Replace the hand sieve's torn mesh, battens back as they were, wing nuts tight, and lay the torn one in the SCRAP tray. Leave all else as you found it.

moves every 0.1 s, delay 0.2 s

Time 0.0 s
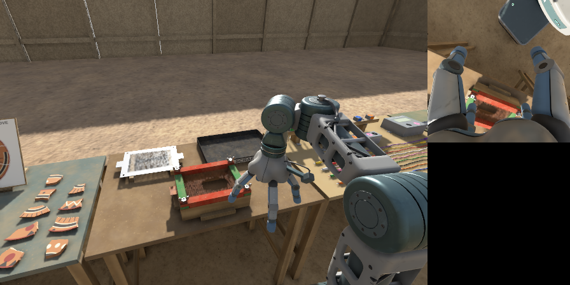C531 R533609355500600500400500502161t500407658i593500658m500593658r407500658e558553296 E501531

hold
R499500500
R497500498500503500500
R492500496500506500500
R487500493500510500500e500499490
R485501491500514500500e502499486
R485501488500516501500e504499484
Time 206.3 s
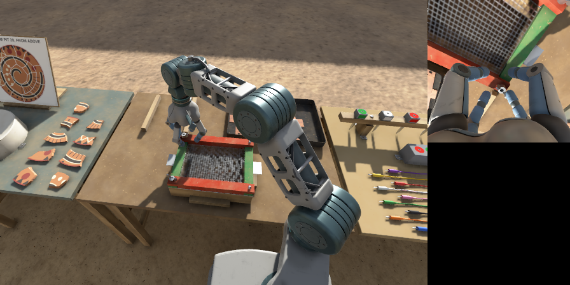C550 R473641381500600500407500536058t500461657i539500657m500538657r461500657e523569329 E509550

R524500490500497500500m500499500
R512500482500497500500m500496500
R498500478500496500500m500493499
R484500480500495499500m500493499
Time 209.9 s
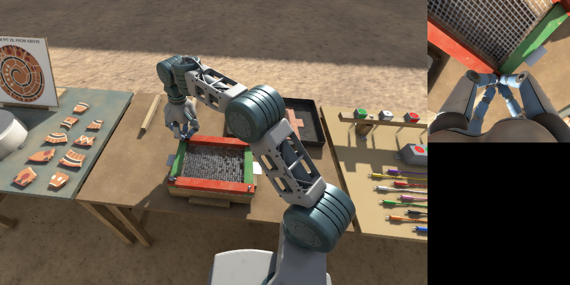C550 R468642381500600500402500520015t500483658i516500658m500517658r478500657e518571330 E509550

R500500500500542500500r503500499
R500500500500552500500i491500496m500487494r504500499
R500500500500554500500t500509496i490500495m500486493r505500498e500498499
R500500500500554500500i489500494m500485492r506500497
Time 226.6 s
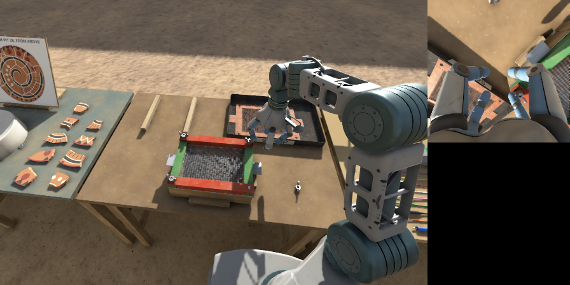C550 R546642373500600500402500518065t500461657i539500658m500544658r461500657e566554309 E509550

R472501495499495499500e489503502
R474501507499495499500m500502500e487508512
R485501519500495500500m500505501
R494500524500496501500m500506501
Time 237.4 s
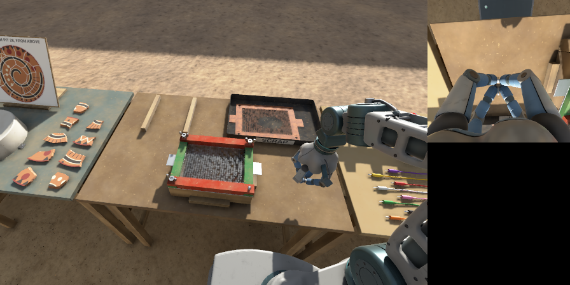C550 R573646338500600501442499582014t500483656i516500655m500516655r483500655e581546276 E509550

R456477494
R442489492
R437496491
R437499491
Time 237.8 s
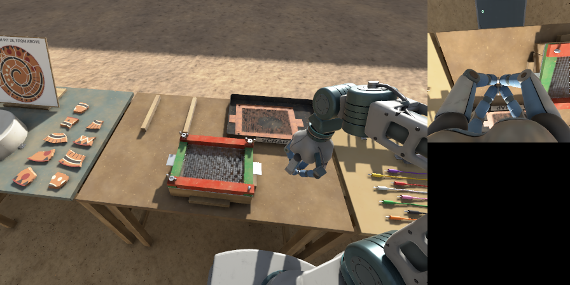C550 R559633337500600501443500582014t500483656i516500655m500516655r483500655e580545270 E509550

R440499492
R451499493
R465500495
R481500497
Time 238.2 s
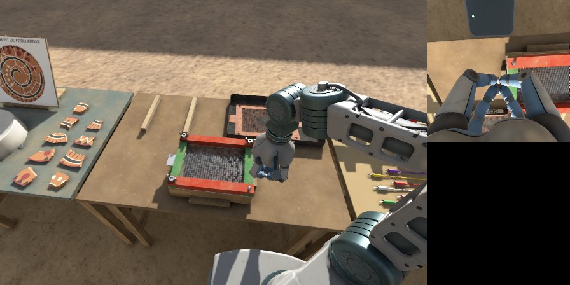C550 R534632333501600500443500582014t500483656i516500655m500516655r483500655e576545277 E509550

R492500499
hold
R499500500
hold
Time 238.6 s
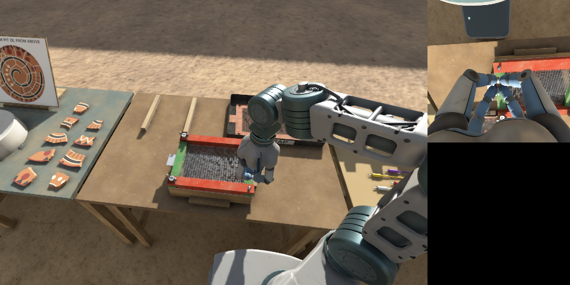C550 R526632332500600500442500582014t500483656i516500655m500516655r483500655e573545281 E509550

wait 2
R499510494
R497520488
R498520488
R499514493
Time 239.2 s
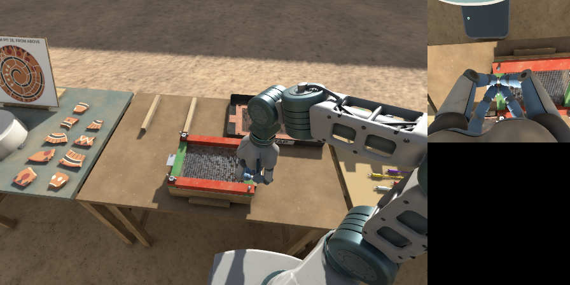C550 R526635330500600500442500582014t500483656i516500655m500516655r483500655e572545281 E509550

R499509497
R499506499
R500505499
R501505500
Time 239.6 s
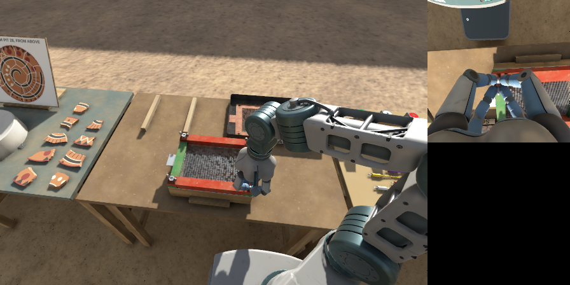C550 R525640327500600500442500582014t500483656i516500655m500516655r483500655e572545281 E509550

R500503500
hold
Rm499493497
Rm499493497
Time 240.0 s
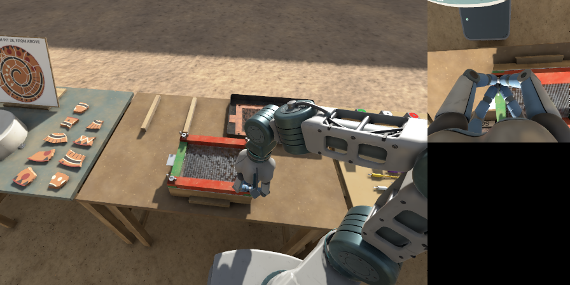C550 R525642327500600500443500582014t500483655i516500655m500516655r483500655e571545282 E509550

Rt500503499i497500499m499495498r505500498
Rt500501499i499500499m500498499r502500499
Rt500499500i501500500m500501500r499500500
Rt500497500i503500500m500503500r497500500
Rt500495500i505500500m500505500r495500500
Rt500481501i519500502m500520501r480500501
Rt500481502i520500503m500520502
Rr486500501
Ri509500501r494500501
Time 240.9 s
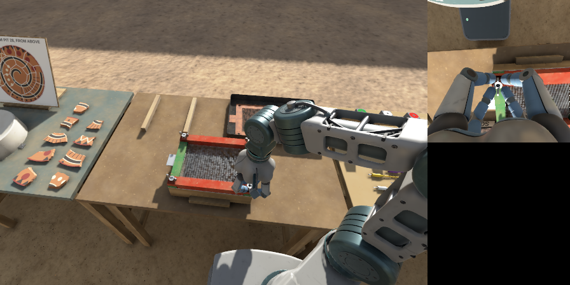C550 R525642327500600500442500582028t500476656i522500655m500523656r475500656e571545282 E509550

Rt500498500m500503500
R501500500t500499500
R503497496m500501500
R508495493
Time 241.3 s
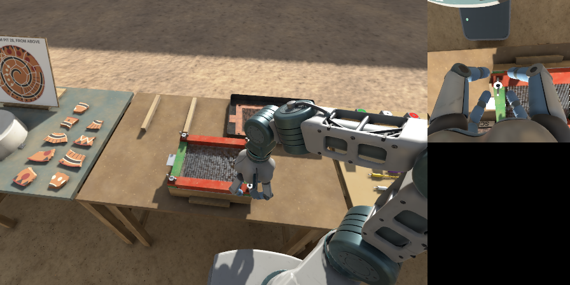C550 R525642327500600500442500582058t500461657i538500657m500538657r461500657e571545282 E509550

R520496491500499500500
R530499491500497500500
R528500487500496500500
R521500482500496500500
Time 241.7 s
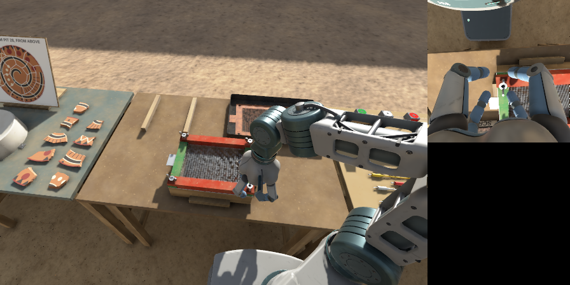C550 R529641325500600500442500581059t500461657i539500657m500539657r461500657e575545278 E509550

R506500479499496499500
R492500480499496499500m500495499
R479500488500496500500m500494499e495500505
R472500497500496500500
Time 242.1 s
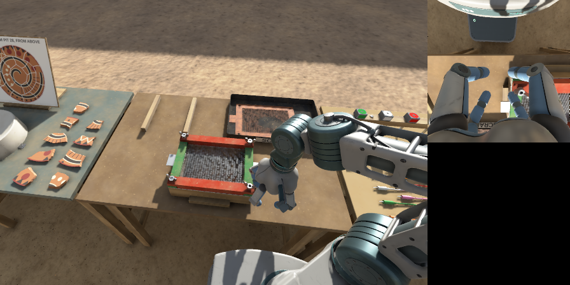C550 R537641318500600500437499578063t500461657i539500657m500543658r461500657e581545270 E509550

R474500509500495500500m500498500
R480501520499495500500m500502501
R495501524499496501500m500505501
R510501522500496501500m500506501
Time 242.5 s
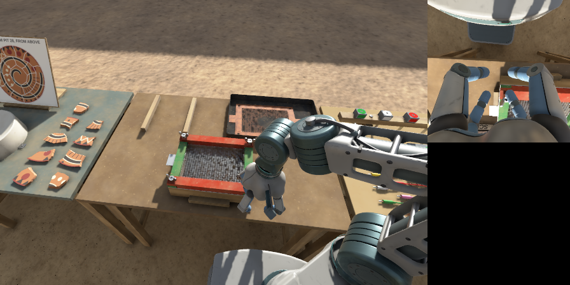C550 R528641316501600501433500574054t500461657i539500657m500534656r461500657e578545274 E509550

R523500515501497500500m500506501
R529500506501497500500m500506501
R528500494500497500500m500503501
R521500484500496500500
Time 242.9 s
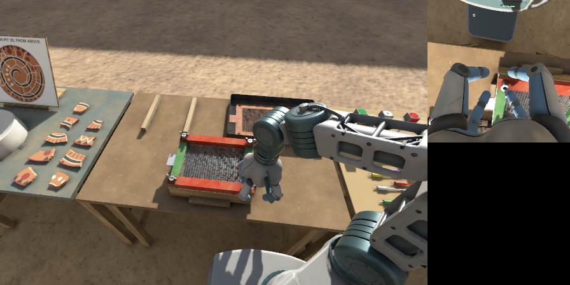C550 R530641325500600500428500570059t500461657i539500657m500539657r461500657e575545277 E509550

R507500479500496499500m500497500
R494501479500496499500m500494499
R481501486500496500500m500493499
R472500494499495500500m500493498
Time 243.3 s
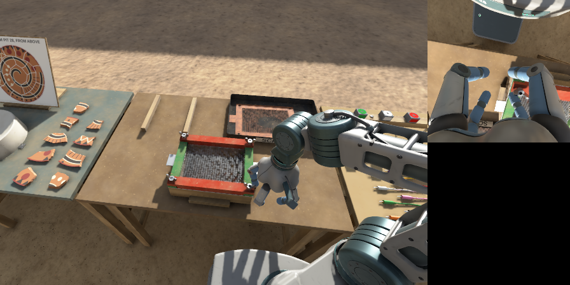C550 R538641320500600500425499566066t500461657i539500657m500546659r461500657e581545270 E509550

R472500506499495500500m500497499
R478501517500496500500
R493501522500496500500m500504501
R507500523500496500500m500506501
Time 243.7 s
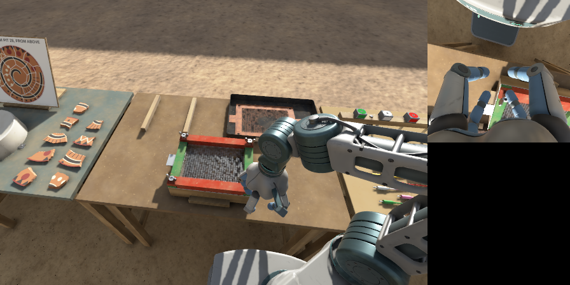C550 R530641317500600500421500561054t500461657i539500657m500534656r461500657e578545274 E509550

R520500518500496500500m500507502
R528500510500496500500m500506502
R528500497501497500500m500503501
R522500486501497500500m500499500
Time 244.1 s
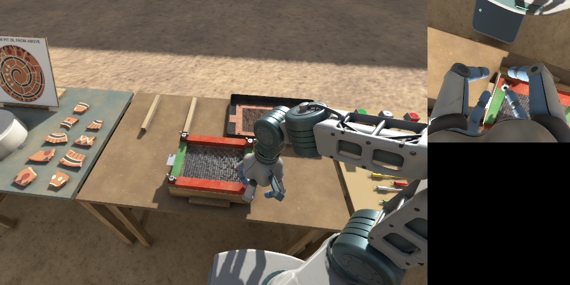C550 R531641326500600500417500556059t500461657i539500657m500539657r461500657e575545278 E509550

R509500480500496500500m500496499
R495501479499496500500m500494499
R481501484500496499500m500493499
R473500490500495499500m500494499
